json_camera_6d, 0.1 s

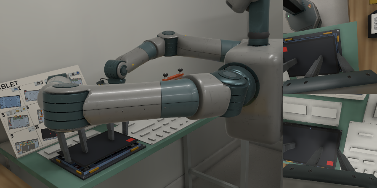R -90 159 1266, 2 97 24, 71 -18 68, 61. L -229 210 1135, 14 92 35, -69 35 -63, 62. Base. Camera 548, -8 -95 -29
{"right": {"position": [-0.090, 0.159, 1.266], "rotation": [-0.704, -0.158, 0.692, 0.710, -0.181, 0.681], "gripper": 0.061}, "left": {"position": [-0.229, 0.210, 1.135], "rotation": [0.707, 0.156, -0.690, -0.693, 0.347, -0.632], "gripper": 0.062}, "base": [0.000, 0.000, 0.000]}

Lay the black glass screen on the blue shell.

{"right": {"position": [-0.092, 0.167, 1.256], "rotation": [-0.710, -0.151, 0.688, 0.705, -0.160, 0.691], "gripper": 0.060}, "left": {"position": [-0.225, 0.217, 1.130], "rotation": [0.705, 0.157, -0.692, -0.693, 0.361, -0.624], "gripper": 0.060}, "base": [0.000, 0.000, 0.000]}
